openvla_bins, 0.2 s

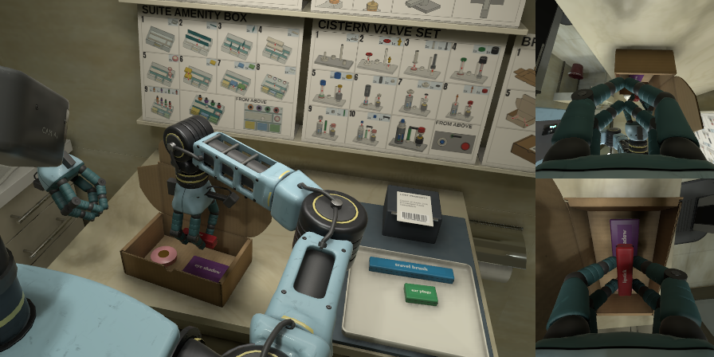R -141 115 900, -2 84 54, -37 50 -78, 14, tips 18 -15 130, 19 16 130, -19 16 130, -19 -15 130. L -347 63 908, 63 76 17, 38 -49 79, 0, tips 18 6 130, 19 -7 131, -19 -7 130, -19 6 130. Base. Camera 690, 2 -84 -55

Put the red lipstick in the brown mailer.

127 147 141 128 128 128 0 128 128 128 128 128 128 128 128 128 128 128 128 128 128 128 128 128 128 0 128 128 128 128 128 128 128 128 128 128 128 128 128 128 128
